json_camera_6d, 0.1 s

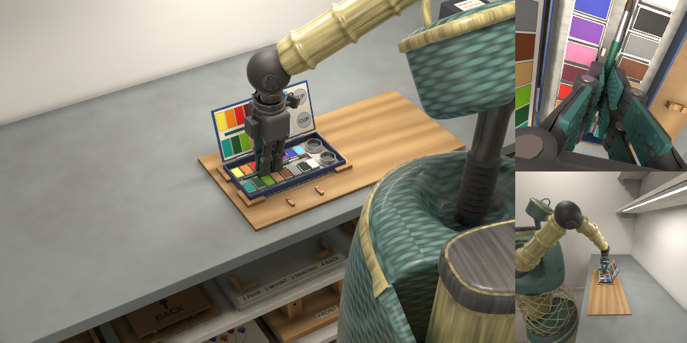R 24 -16 1616, 1 76 65, 49 56 -67, 7. Camera 1827, -1 -77 -64
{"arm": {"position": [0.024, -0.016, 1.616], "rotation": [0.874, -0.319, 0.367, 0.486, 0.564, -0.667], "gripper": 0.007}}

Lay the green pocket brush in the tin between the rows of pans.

{"arm": {"position": [0.024, -0.016, 1.616], "rotation": [0.874, -0.319, 0.367, 0.486, 0.564, -0.667], "gripper": 0.017}}
